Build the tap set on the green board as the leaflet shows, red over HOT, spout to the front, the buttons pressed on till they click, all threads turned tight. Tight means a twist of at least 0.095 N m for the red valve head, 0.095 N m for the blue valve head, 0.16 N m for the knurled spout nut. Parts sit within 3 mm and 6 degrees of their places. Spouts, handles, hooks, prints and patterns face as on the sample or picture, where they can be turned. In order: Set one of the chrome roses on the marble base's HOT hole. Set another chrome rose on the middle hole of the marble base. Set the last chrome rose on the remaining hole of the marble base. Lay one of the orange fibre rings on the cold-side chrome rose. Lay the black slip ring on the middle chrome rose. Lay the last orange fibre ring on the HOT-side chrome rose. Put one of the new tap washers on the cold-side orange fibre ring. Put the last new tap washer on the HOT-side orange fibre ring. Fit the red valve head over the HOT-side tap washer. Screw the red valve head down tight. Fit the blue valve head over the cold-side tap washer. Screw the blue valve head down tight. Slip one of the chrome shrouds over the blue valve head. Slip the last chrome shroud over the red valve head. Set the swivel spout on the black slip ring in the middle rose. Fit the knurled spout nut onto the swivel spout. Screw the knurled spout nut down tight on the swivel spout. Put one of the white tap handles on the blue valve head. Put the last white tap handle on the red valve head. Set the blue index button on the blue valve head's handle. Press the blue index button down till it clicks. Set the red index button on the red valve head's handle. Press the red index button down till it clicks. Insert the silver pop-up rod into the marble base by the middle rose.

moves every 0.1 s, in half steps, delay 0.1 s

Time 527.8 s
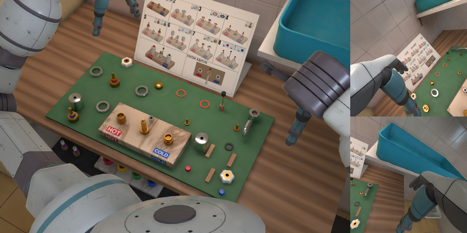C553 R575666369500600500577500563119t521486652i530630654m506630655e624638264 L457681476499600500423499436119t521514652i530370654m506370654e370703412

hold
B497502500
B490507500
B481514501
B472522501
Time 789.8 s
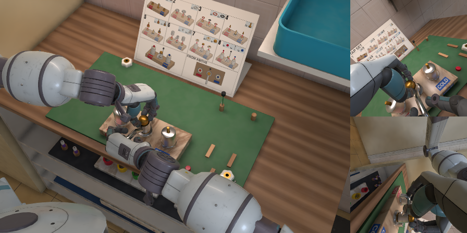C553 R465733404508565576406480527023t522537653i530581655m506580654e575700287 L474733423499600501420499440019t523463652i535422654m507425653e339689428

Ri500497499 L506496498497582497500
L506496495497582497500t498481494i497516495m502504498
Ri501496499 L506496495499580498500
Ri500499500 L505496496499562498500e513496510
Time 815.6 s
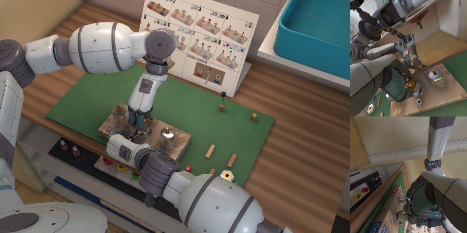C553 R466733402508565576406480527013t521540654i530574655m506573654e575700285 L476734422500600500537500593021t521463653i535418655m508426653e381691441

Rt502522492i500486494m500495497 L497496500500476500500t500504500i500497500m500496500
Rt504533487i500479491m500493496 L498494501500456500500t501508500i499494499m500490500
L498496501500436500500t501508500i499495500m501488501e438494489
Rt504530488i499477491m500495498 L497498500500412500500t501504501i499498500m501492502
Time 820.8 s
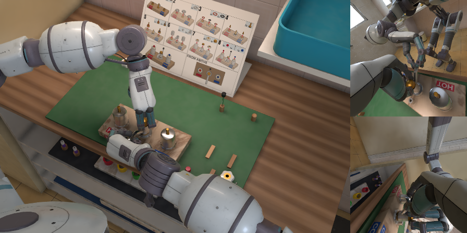C553 R466733402509565576406480528006t522544653i529574655m506568652e575700285 L476734422502600500490500599015t520460653i536420656m507429652e367690438

L496498495501592504500e592496519
L495498497501568504500t500476491i495519493m501502499
L493496498503538503500m501500499
hold
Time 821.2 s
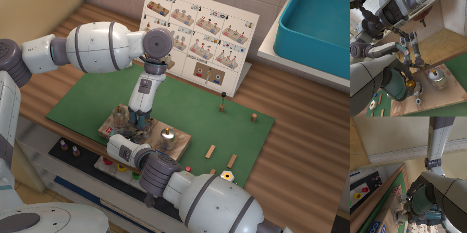C553 R466733402508565576406480528006t522544653i529574655m506568652e575700285 L476734421502600499538500592015t522460653i536419656m507430652e380690441

Lt499475491i495522492m501501499
Lt499472490i495524492m501503499
L499500498500500500500t500471489i495525491
hold
L497498500
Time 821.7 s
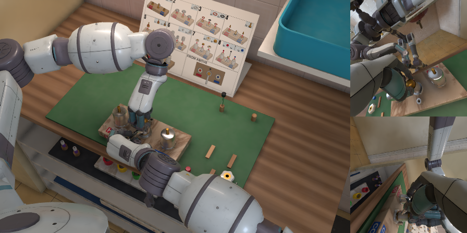C553 R466733402509565576406480528006t522544653i529574655m506568652e575700285 L476734421502600499538500592015t522460653i536420655m508430652e380690441

hold
L500500500500500500500
hold
hold
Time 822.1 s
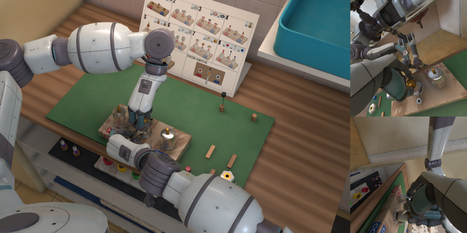C553 R466733402509565576406480528006t522544653i529574655m506568652e575700285 L476734421503600498538501592015t522460653i537420655m508429652e380691441

hold
R496500498t502517494 L497498500503502503500t499475491i494522492m501502499
R495500497 L493496501504502505500t499490497i497509498m500501500
L493496501503500503500t500501500i501500500m500499500
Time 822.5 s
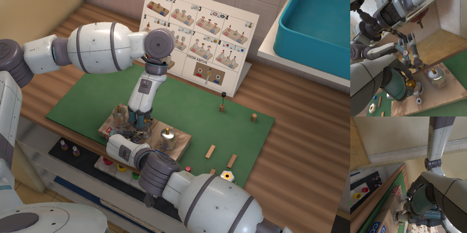C553 R466733402509565576406480528007t522544653i529574655m506568652e575700286 L476734421501600499539500592015t522460653i536420655m508429652e381690441

L493496501501496502500i501500500
Rm500498498 L493494501501488502500i500499500
L494494500501478502500t500500499m500499500
R496500498498500501500 L496494501500462500500t500501500i499497500m500498500
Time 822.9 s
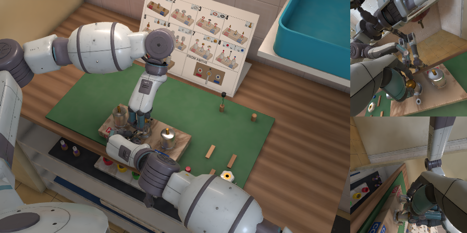C553 R466733402509564576406480528007t521544653i529574655m506568651e575701286 L476733421500600500533500594020t522463653i537418656m508427653e379690441

Rt503520493i500482493m501497499 L494496502498444501500t500505500i499495499m500492500e448496491
R493500498500500500500t503521493i500481493 L494498502497422500500t500508500i498495499m501487500
Rt503522492 L496498501499406498500t500509500i498497499m502486501
R495500497m500497499 L496498501499398498500t500504500i498498500m501492501e392494468
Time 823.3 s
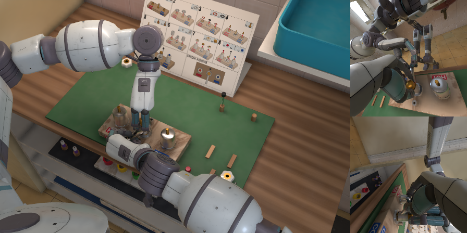C553 R465733402509565576406480528007t522543653i530573655m506568651e575701286 L475733421499600500488500599033t522469653i535415655m508417653e365690438

L497500500499398498500t500500501m501499501
Rt503521493 L497502500499412498500t500498500
L497506500499432498500
L498504501500460497500
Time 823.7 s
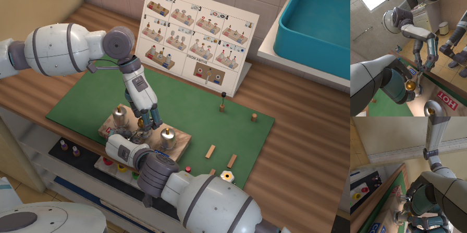C553 R465733402509564576406480529006t522543653i530573655m506567651e575701286 L475733421499600500429499571037t522471653i534413655m509413654e348689432

Rt502519493i499483493m500498499
Rm500499499
Rt502518494i499484494 L500498500499500498500
Rt503519494
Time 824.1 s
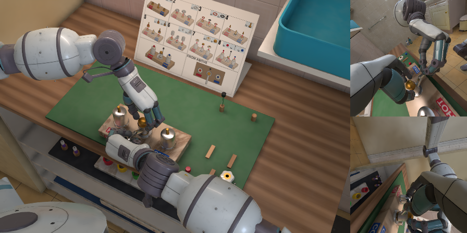C553 R465733402509565576406480529007t521543653i530573655m506568651e575701286 L475734421500600500421500562036t522470653i534413655m509414654e346689431

Rt503521493i499483493m500498499 L499500498
hold
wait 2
Ri501482493 L497500500
hold
